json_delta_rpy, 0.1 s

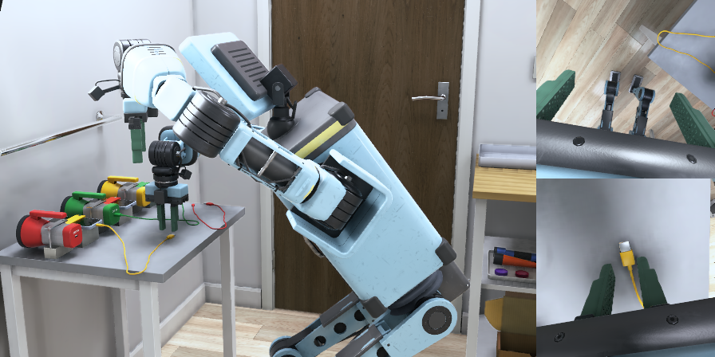R 450 -244 36, 0 0 -100, -89 46 0, 27. L 491 106 322, 0 0 -100, 0 -100 0, 110. Base. Camera 381 1585 621, -11 -96 -24, -99 12 -1

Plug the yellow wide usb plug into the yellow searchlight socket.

{"right": {"position": {"x": 0.0, "y": 0.1, "z": -0.6}}}
